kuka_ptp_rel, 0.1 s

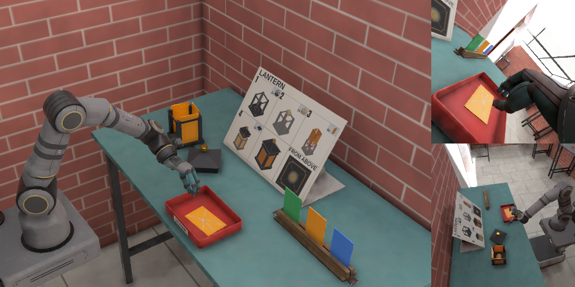R joints 25 18 27 115 -79 75 129, 448 -185 83, 4 -44 -89, 7 -89 45, 15, tips 12 25 104, 18 53 105, 3 53 105. Torso joints 442. Base. Camera -219 -1208 1101, 49 66 -57, 80 -59 0

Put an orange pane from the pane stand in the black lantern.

PTP_REL {A1 0.13, A2 -1.78, A3 -0.05, A4 -1.27, A5 1.54, A6 0.35, A7 -3.08}
GRIP(14.5)
